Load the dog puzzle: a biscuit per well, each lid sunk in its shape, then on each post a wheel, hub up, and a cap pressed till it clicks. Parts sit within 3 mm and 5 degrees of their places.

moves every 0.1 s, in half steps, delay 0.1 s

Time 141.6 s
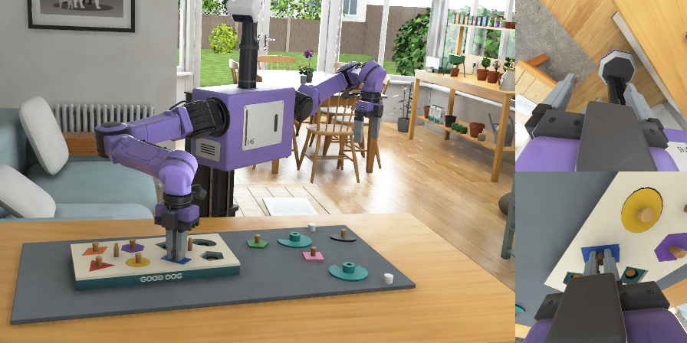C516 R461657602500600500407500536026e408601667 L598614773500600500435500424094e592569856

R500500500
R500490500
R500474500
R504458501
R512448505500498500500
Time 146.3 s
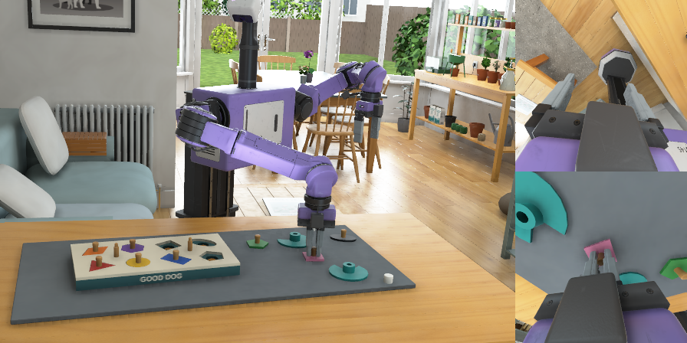C516 R546663634500600500400500504013e467585647 L598614773500600500435500424094e592569856

R491484498
R482468497e475492499
R465452496500496500500e456492499
R448442495500490500500
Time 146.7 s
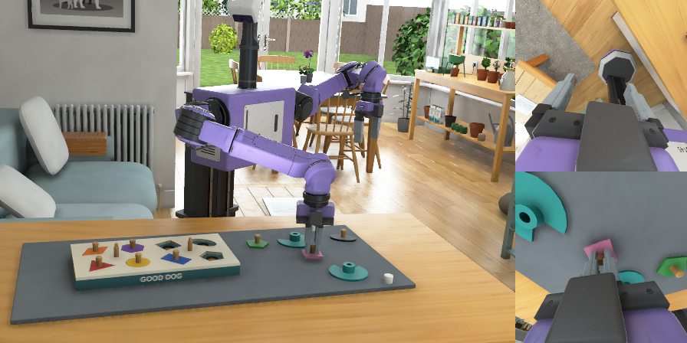C516 R545661634500600500400500504013e465584647 L598614773500600500435500424094e592569856

R427440493500484500500
R409442489500480500500
R387448486501478502500
R370454483501476502500
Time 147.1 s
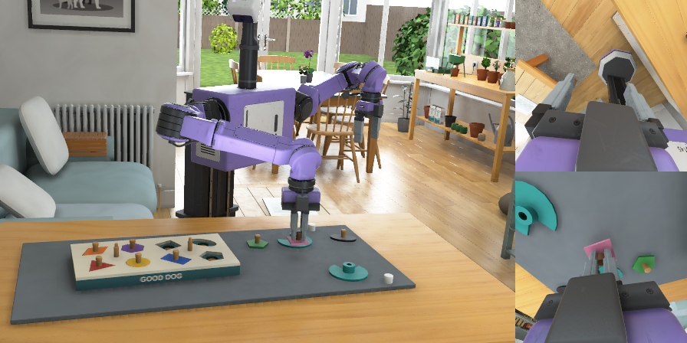C516 R533651632501600500400501495013e453582647 L598614773500600500435500424094e592569856

R357460482501476502500
R351466482501476502500
R347472483501476502500
R347478483501476504500
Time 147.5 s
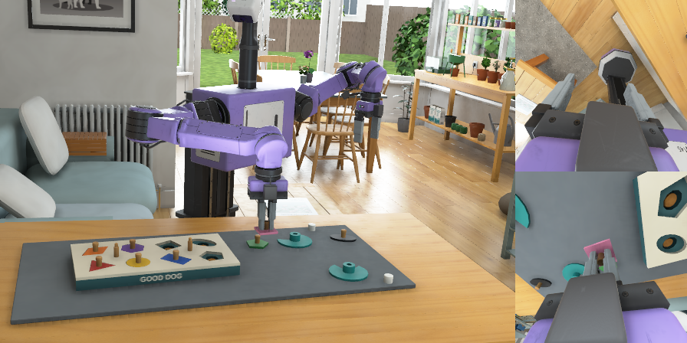C516 R508644629502600500402502481013e427588654 L598614773500600500435500424094e592570856

R347484483501476504500
R347488483501476504500
R347492483501476504500e409568581
R347498483501476502500
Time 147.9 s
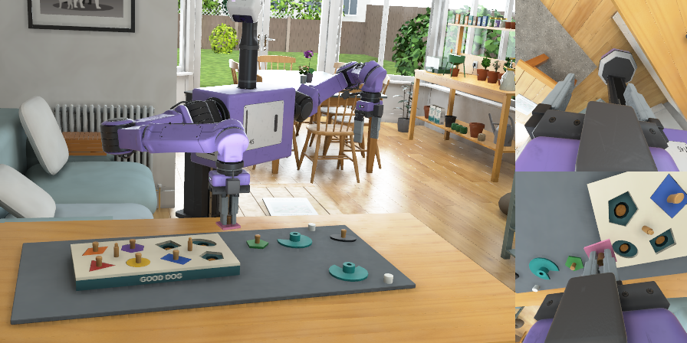C516 R484641627502600500405501468013e410600665 L598614773500600500435500424094e592570856

R359504483499476504500
R376510485499476502500
R398518488499476504500
R417524489501476502500
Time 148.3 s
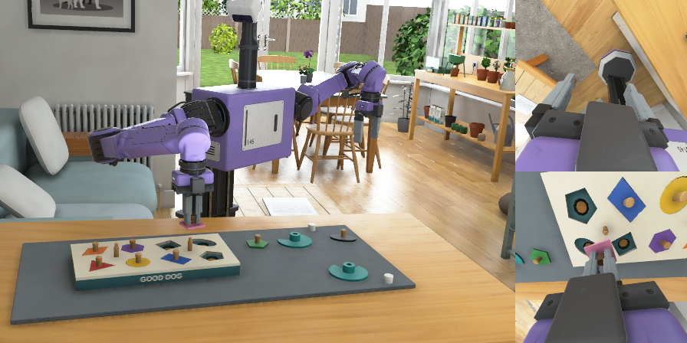C516 R464642624501600500410501456013e401608677 L598614773500600500435500424094e592569856

R435530492501476502500
R450534494501480502500
R465536496501484502500
R479534498
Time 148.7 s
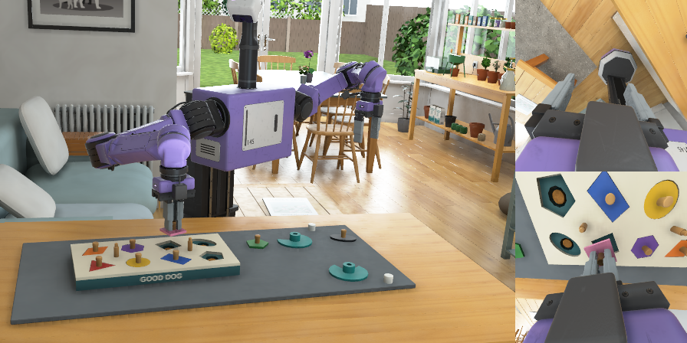C516 R455647623501600500416500446013e399612682 L598614773500600500435500424094e592569856

R489528499500494500500
R496520499
R500512500
R500508500
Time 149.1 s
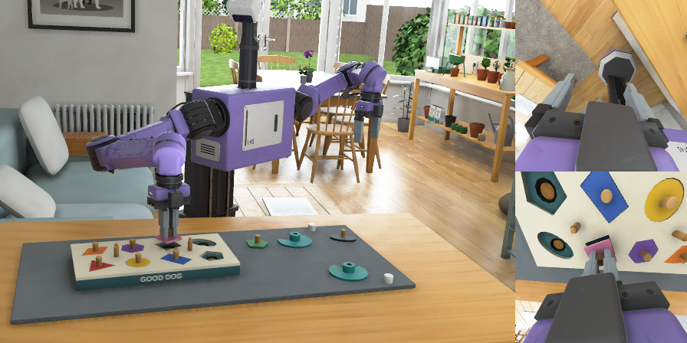C516 R453651623500600500418500443013e399615684 L598614773500600500435500424094e592569856

hold
hold
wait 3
R501506502
R499512502
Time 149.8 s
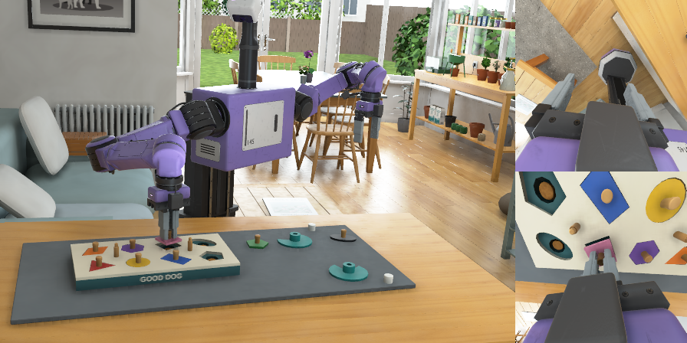C516 R453652623500600500418500443013e399615684 L598614773500600500435500424094e592569856

R499516502e503512503
R498516501e503514503
R500516500
R500514500
